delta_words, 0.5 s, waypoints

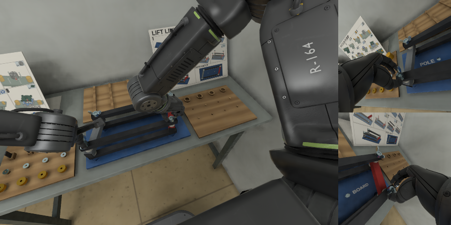R 6 416 335, 0 100 1, 76 -1 65, 25, tips 9 20 105, 20 56 105, 6 58 106, -8 34 56, -18 33 50. L -273 415 227, 1 100 -1, 68 -1 -74, 23, tips 13 -22 105, 20 -58 105, 5 -57 105, -8 -34 55, -18 -33 50. Base. Head -20 50. Camera 540, 0 77 64, 100 0 0

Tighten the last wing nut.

R right 2 up 1 tipnear 1 cw 1 close 15t524526489i500499500m497492497r500500500l500499501 L left 1 up 1 away 3 tipaway 1 cw 59 close 1t499499500i501502500m500500500r500500500l500500500 B500500500
